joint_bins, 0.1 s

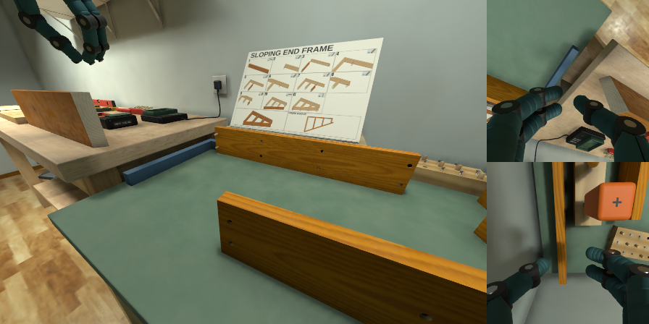R joints 105 94 -96 45 -72 94 90, 431 -685 251, 1 -1 -100, 47 88 0, 42, tips 0 -30 146, 12 29 147, -12 29 146. L joints 114 82 -80 107 -85 82 141, 522 271 285, 33 1 -94, 0 100 1, 12, tips 0 15 146, 12 -14 146, -12 -14 147. Torso joints 455. Base. Head 0 25. Camera 198 0 232, 91 0 -42, 0 -100 0

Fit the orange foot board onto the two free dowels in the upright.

120 128 128 130 133 121 128 85 128 128 128 128 128 128 128 128 128 128 128 128 128 128 128 128 25 128 128 128 128 128 128 128 128 128 128 128 128 128 128 128
